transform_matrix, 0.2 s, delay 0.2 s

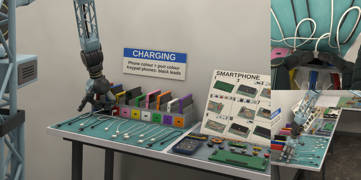R 810 -206 36, 29 -16 -94, 31 95 -7, 8, tips 0 -17 158, 30 116 165, 0 15 161, -30 126 155. Camera -938 -542 495, 97 10 -20, 12 -99 5
matrix: -0.904 0.314 0.291 0.810 0.276 0.947 -0.165 -0.206 -0.328 -0.069 -0.942 0.036; gripper: 0.008; thumb: 0.000 -0.017 0.158; index: 0.030 0.116 0.165; middle: 0.000 0.015 0.161; ring: -0.030 0.126 0.155

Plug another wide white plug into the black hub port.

matrix: -0.904 0.314 0.292 0.811 0.276 0.947 -0.165 -0.207 -0.328 -0.068 -0.942 0.035; gripper: 0.000; thumb: 0.000 0.003 0.145; index: 0.030 0.118 0.163; middle: 0.000 -0.018 0.136
